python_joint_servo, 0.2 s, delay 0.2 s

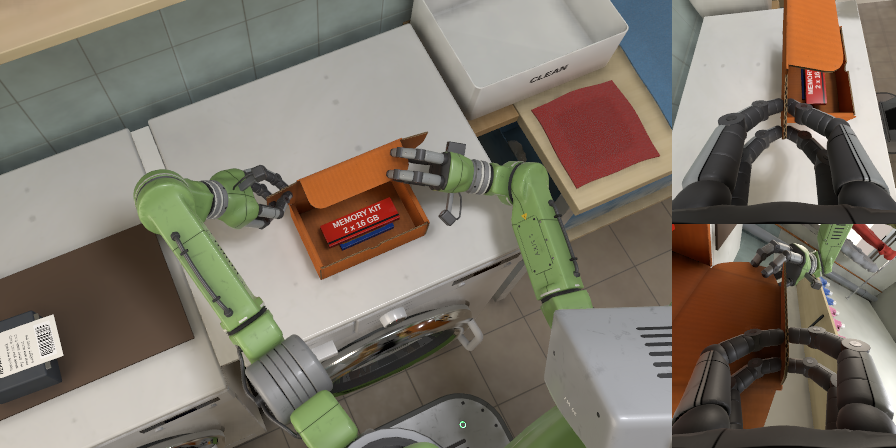R joints 11 -16 43 66 128 -87 -89, 560 -54 191, 46 86 23, -45 1 89, 0, tips 18 -6 129, 18 9 131, -18 6 129, -18 -10 131. L joints 12 11 60 40 99 -140 54, 594 135 156, 8 -67 -74, -99 1 -12, 0, tips 18 7 146, 18 -7 146, -18 -7 146, -18 6 146. Torso joints 713. Base. Camera 103 255 1274, 33 -16 -93, -42 -91 0
right.servo_j([0.197, -0.274, 0.744, 1.155, 2.239, -1.515, -1.560])
right.gripper.move(0.000)
right.move_thumb(0.018, -0.006, 0.129)
right.move_index(0.018, 0.009, 0.131)
right.move_middle(-0.018, 0.006, 0.129)
right.move_ring(-0.018, -0.010, 0.131)
left.servo_j([0.213, 0.199, 1.045, 0.699, 1.730, -2.437, 0.949])
left.gripper.move(0.000)
left.move_thumb(0.018, 0.007, 0.146)
left.move_index(0.018, -0.007, 0.146)
left.move_middle(-0.018, -0.007, 0.146)
left.move_ring(-0.018, 0.006, 0.146)
torso.move(0.713)
base.move(0.000, 0.000, 0.000)

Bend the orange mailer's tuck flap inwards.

right.servo_j([0.198, -0.295, 0.772, 1.171, 2.192, -1.497, -1.484])
right.move_thumb(0.018, -0.007, 0.129)
right.move_index(0.018, 0.010, 0.131)
right.move_middle(-0.018, 0.007, 0.129)
right.move_ring(-0.018, -0.011, 0.131)
left.servo_j([0.213, 0.205, 1.042, 0.696, 1.729, -2.436, 0.948])
left.move_thumb(0.018, -0.006, 0.140)
left.move_index(0.018, 0.011, 0.136)
left.move_middle(-0.018, 0.012, 0.136)
left.move_ring(-0.018, -0.011, 0.137)
